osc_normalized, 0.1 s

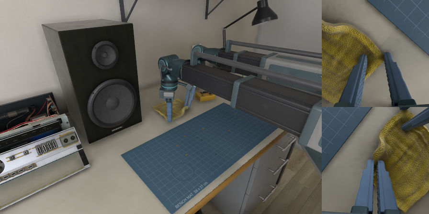R 517 -425 33, 18 33 -93, 98 -14 14, 5. L 586 -334 15, -1 0 -100, -7 100 0, 28. Camera 469 366 471, 19 -85 -50, -98 -20 -3

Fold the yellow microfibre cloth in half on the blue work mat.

[0.000, 0.000, 0.000, 0.000, 0.000, 0.000, 0.84, 0.003, -0.007, 0.000, 0.010, 0.008, 0.001, 0.36]
